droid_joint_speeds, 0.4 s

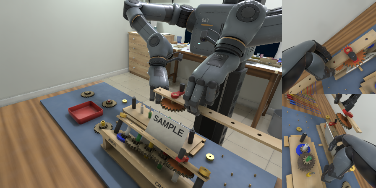R joints 86 54 -98 118 50 -39 58, 534 23 948, 1 0 -100, 71 70 0, 28, tips 17 16 108, 27 77 110, 6 44 75, -13 40 67. L joints 80 81 -83 122 59 -59 71, 602 200 1047, 0 -1 -100, -100 0 0, 24, tips 17 -27 123, 25 -68 124, 6 -68 125, -14 -43 56. Torso joints 672. Camera 958 362 1260, -62 -64 -45, -73 68 3

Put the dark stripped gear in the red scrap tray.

[-0.40, -0.32, -0.02, -0.18, -0.59, -0.08, 0.30, 0.70, 0.000, 0.000, 0.000, 0.000, 0.000, 0.000, 0.000, 0.000, 0.000, 0.000, 0.000, 0.000, 0.00, 0.01, 0.00, 0.01, 0.00, 0.00, 0.00, 0.90, 0.000, 0.000, 0.000, 0.000, 0.000, 0.000, 0.000, 0.000, 0.000, 0.000, 0.000, 0.000, 0.000]
